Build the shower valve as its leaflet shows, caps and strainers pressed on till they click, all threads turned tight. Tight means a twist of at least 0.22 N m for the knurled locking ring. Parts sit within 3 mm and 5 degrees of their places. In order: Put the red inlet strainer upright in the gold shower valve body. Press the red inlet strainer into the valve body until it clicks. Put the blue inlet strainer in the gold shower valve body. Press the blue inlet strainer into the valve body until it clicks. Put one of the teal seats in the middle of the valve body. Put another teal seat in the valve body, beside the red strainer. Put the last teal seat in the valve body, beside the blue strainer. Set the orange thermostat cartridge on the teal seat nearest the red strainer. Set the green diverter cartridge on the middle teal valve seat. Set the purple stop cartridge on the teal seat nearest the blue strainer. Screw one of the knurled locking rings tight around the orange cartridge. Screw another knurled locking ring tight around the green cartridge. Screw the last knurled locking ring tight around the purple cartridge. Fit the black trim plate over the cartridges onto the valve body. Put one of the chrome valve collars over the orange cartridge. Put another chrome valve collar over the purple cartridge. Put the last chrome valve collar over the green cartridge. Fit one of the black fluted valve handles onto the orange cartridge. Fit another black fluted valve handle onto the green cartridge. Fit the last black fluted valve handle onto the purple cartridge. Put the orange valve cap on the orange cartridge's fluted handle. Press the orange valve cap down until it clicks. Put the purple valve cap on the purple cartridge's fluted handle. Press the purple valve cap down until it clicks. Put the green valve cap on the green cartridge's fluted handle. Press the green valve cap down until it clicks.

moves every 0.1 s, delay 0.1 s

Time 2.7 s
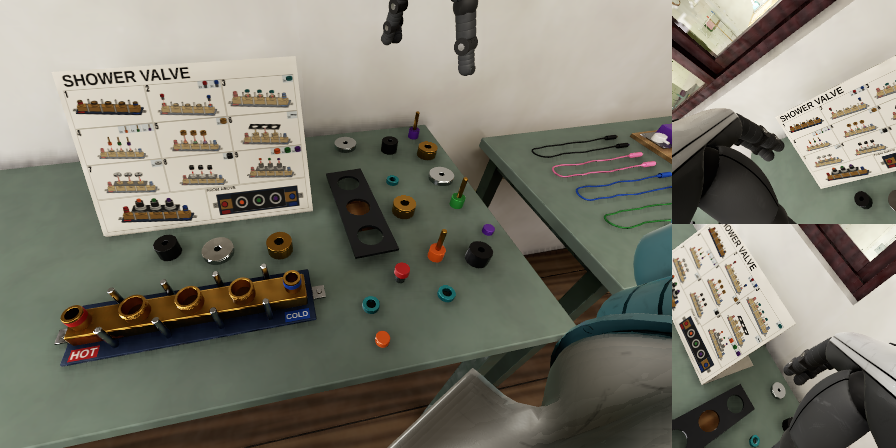C547 R527531352500600501442499582096t515488623i521606624m504606625e598528324 L444506323500600500558501419096t515512623i521394624m504394625e423495250 E464547

R500480500e499481499 L500480501e505483499
R499478500e499480499 L500479501e506482500
R499477501e498479499 L499477500e507482500
R500479501e498481499 L499479500e506483500
R500481500e499482499 L500481501e505484500
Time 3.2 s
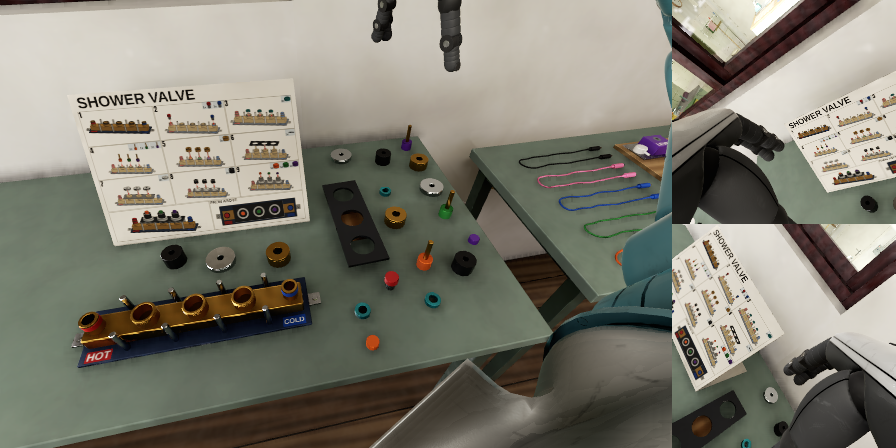C547 R525531356500600501442499582096t515488623i521606624m504606625e595529327 L441506326500600500558500419096t515512623i521394624m504394625e424498253 E464547

R500481500e500482499 L500481501e505483500
R500480500e498481499 L500480500e505483500
R500480500e498482500 L499480500e505483500
R499481501499500500500e497482500 L499481501e506484500
R499484501e498485500 L500483501e505486501
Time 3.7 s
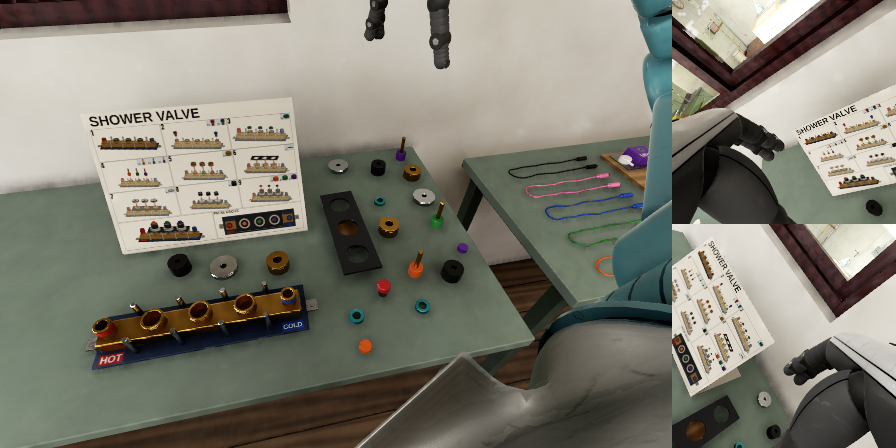C547 R523532359500600500442500582096t515488623i521606624m504606625e592530330 L439506330500600500558501418096t515512623i521394624m504394625e425499256 E464547

R500483501e498485500 L500484501e504487502
R500484500e499485500 L500485500e503487502
R500487500e500488499 L500488500e501490502
R499493500e499494500 L499493501e501496503
R499498501e498499501 L500498501499500500500e502501503
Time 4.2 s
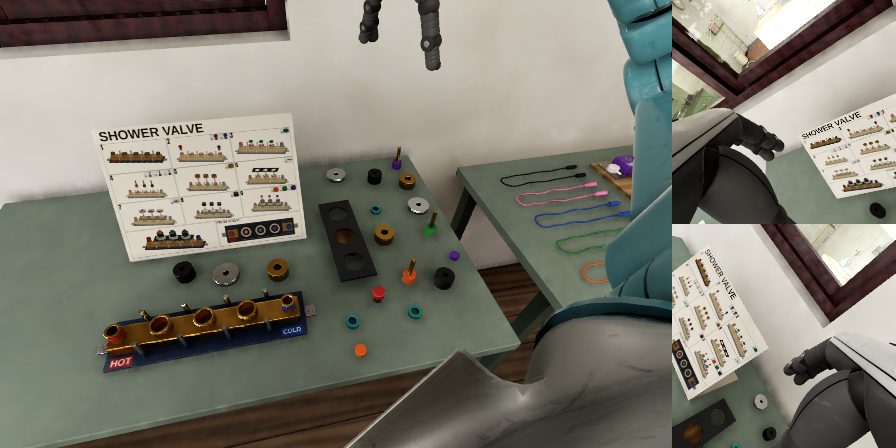C547 R521534361500600500442500582096t515488623i521606624m504606625e590532332 L437509332500600501558501419096t515512623i521394624m504394625e425503259 E464547

L500500501
L500499500
hold
hold
E504500
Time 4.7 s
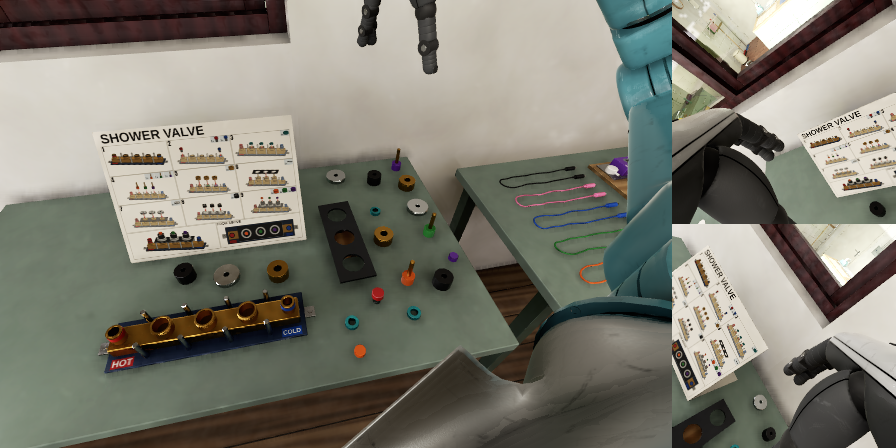C547 R521534361500600500442500582096t515488623i521606624m504606625e590533332 L437509332500600499558500419096t515512623i521394624m504394625e425504260 E464547

E524502
E555505
E586509
E602510
E599510
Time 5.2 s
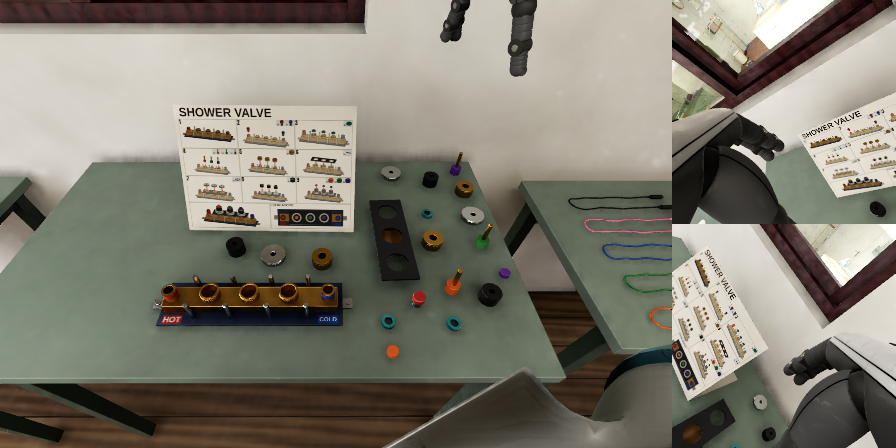C548 R560534350500600500470500595096t515488623i521606624m504606625e616533300 L471508348499600500530500405096t515512623i521394624m504394625e438503282 E483549

E575507
hold
hold
hold
hold
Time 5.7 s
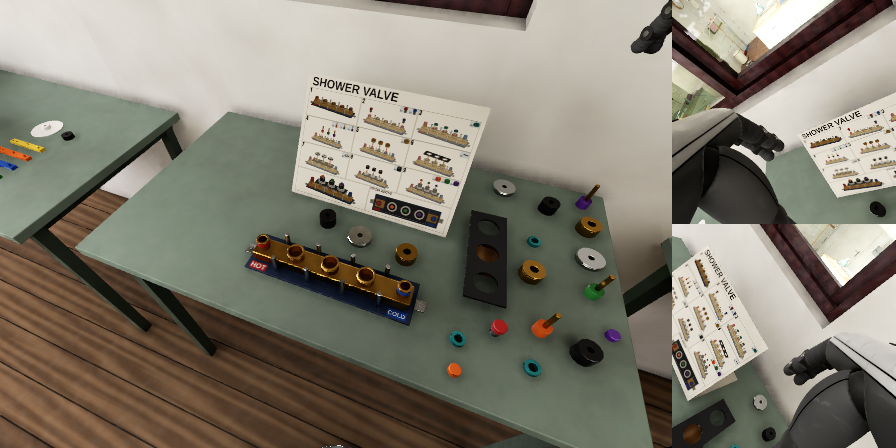C550 R588533331500600500496500600096t515488623i521606624m504606625e630532269 L502508352499600500505500400096t515512623i521394624m504394625e453503297 E497550

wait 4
Ri501500500
Ri502500500m501500500
Rm502500500
Rm502500500
hold
Ri501500500
hold
hold
R499507497500497500500t500504501i500492501m500495500
R498516494500493500500t500510501i500486501m500489500
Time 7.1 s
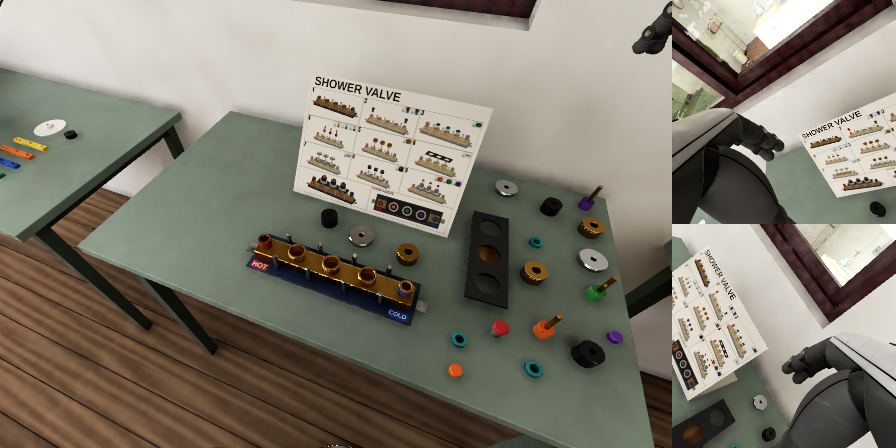C550 R588534330500600500494500600096t515489623i524603625m506605625e631532268 L502508352499600500504500400096t515512623i521394624m504394625e453503297 E497550

R497531491500490500500t500511501i500486501m500488500
R496544490500488500500t500513500i500489500m500488500
R495551489500487500500t500512500i500489500m500488500
R495553489500487500500t500512500i500489500m500488500
R496554489500488500500t500513500i500489500m500488500
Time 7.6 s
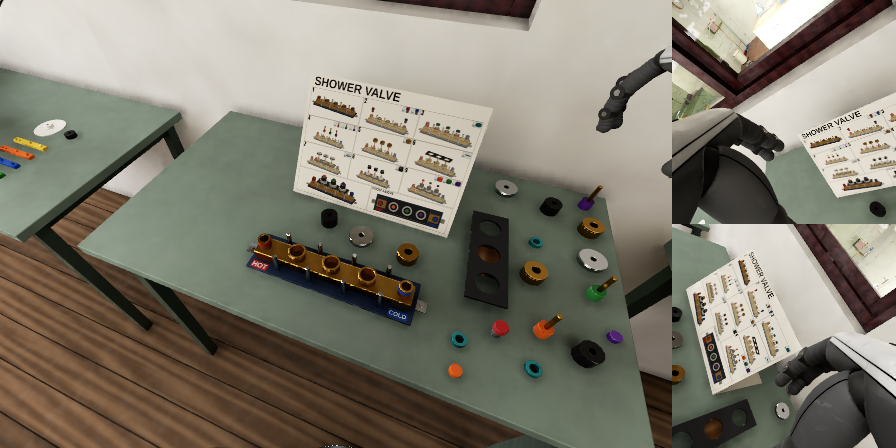C550 R586557325501600500473500596061t515508624i524582626m506586625e636535250 L502508352499600500504500400096t515512623i521394624m504394625e453503298 E497550

R496554490500488501500t500511500i500495500m500488500
R496553490500488501500t500509500i500495500m500495500
R495553490500488500500t500502500i500496500m500495500
R495553490500488500500t500503500
R496553490500488501500t500506499i500496499m500495499
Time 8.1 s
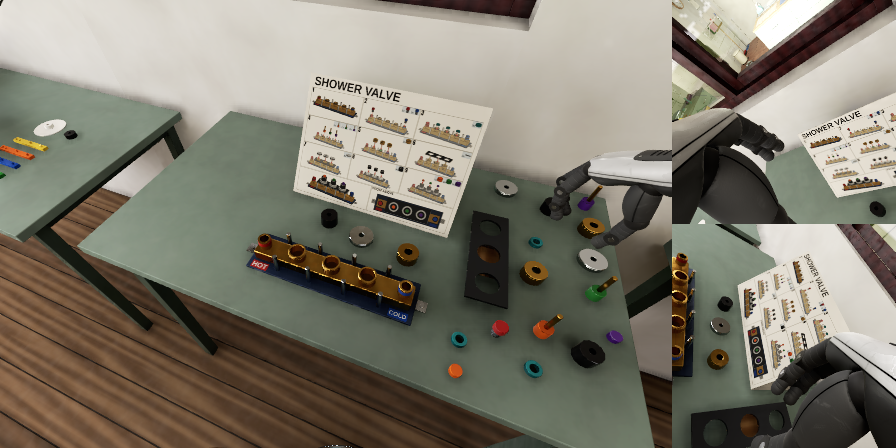C550 R584586320501600500452500588040t515519624i524573626m506574625e637533240 L502508352499600500504500400096t515512623i521394624m504394625e453503298 E497550

R496553491500489501500t500501500i500500499m500499500
R496553491500489500500i500501500
R495554491500489500500t500498500
R496553491500489500500
R496551491500489500500
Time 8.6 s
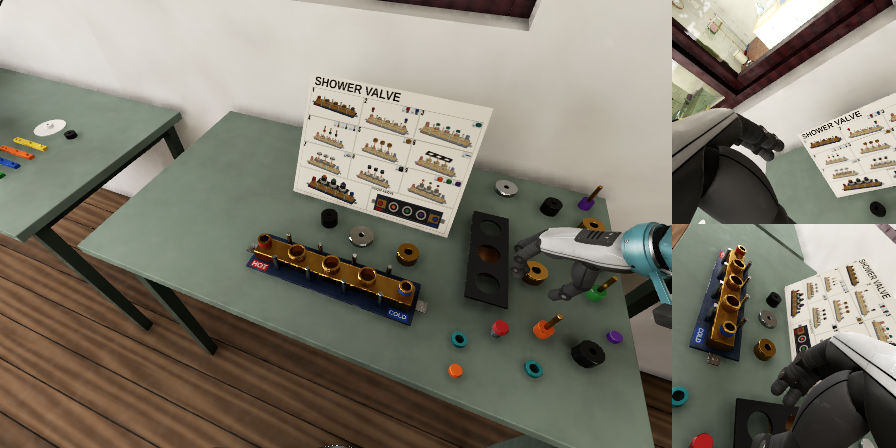C550 R582613315500600500436500577038t515520624i524574625m506573625e637537243 L502508352499600500504500400096t515512623i521394624m504394625e453503298 E498550

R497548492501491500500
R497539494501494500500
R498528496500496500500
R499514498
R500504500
